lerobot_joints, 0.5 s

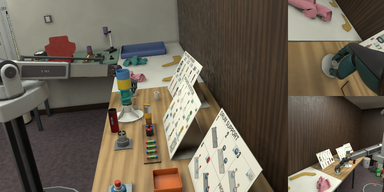R joints -68 74 266 -7 -37 11, 360 769 785, -1 0 -100, 49 87 0, 25, tips 15 24 122, 24 63 123, 6 65 123, -9 31 78, -18 32 70. Torso joints 696. Base. Camera 1227 -1079 1555, -36 86 -37, 93 34 -10
{"j1.pos": -67.8, "j2.pos": 73.7, "j3.pos": 266.2, "j4.pos": -6.7, "j5.pos": -37.0, "j6.pos": 11.5, "grip.pos": 27, "thumb_x.pos": 15.0, "thumb_y.pos": 23.9, "thumb_z.pos": 122.5, "index_x.pos": 23.8, "index_y.pos": 63.2, "index_z.pos": 122.9, "middle_x.pos": 6.3, "middle_y.pos": 64.9, "middle_z.pos": 123.3, "ring_x.pos": -9.1, "ring_y.pos": 31.3, "ring_z.pos": 78.3, "little_x.pos": -18.4, "little_y.pos": 32.3, "little_z.pos": 70.3, "t1.pos": 695.8, "forward.pos": 0.0, "left.pos": 0.0, "turn_left.pos": 0.0}

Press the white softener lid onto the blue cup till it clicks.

{"j1.pos": -67.8, "j2.pos": 73.5, "j3.pos": 266.0, "j4.pos": -6.9, "j5.pos": -36.6, "j6.pos": 11.6, "grip.pos": 5, "thumb_x.pos": 15.0, "thumb_y.pos": 34.4, "thumb_z.pos": 121.9, "index_x.pos": 24.0, "index_y.pos": 63.5, "index_z.pos": 122.8, "middle_x.pos": 6.3, "middle_y.pos": 61.4, "middle_z.pos": 122.7, "ring_x.pos": -9.4, "ring_y.pos": 31.2, "ring_z.pos": 78.1, "little_x.pos": -17.5, "little_y.pos": 32.5, "little_z.pos": 71.3, "t1.pos": 695.8, "forward.pos": 0.0, "left.pos": 0.0, "turn_left.pos": 0.0}
